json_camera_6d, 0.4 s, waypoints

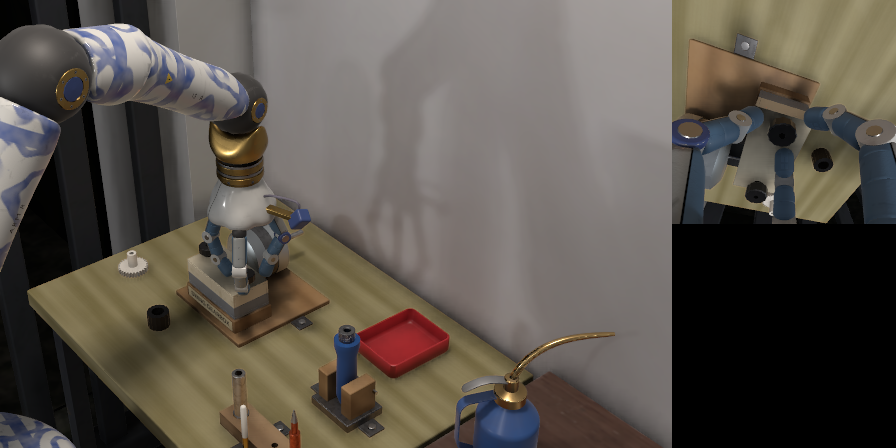R -121 65 1474, 0 84 54, -88 25 -40, 39, tips 0 -28 147, 24 14 146, -23 14 146. Base. Camera 950, 0 -84 -55
{"arm": {"position": [-0.121, 0.065, 1.474], "rotation": [0.471, 0.478, -0.741, -0.882, 0.252, -0.398], "gripper": 0.039, "thumb": [0.000, -0.028, 0.147], "index": [0.024, 0.014, 0.146], "middle": [-0.023, 0.014, 0.146]}, "base": [0.000, 0.000, 0.000]}

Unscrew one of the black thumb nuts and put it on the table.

{"arm": {"position": [-0.120, 0.064, 1.475], "rotation": [0.471, 0.480, -0.740, -0.882, 0.256, -0.395], "gripper": 0.036, "thumb": [0.000, -0.026, 0.146], "index": [0.022, 0.013, 0.146], "middle": [-0.021, 0.013, 0.146]}, "base": [0.000, 0.000, 0.000]}
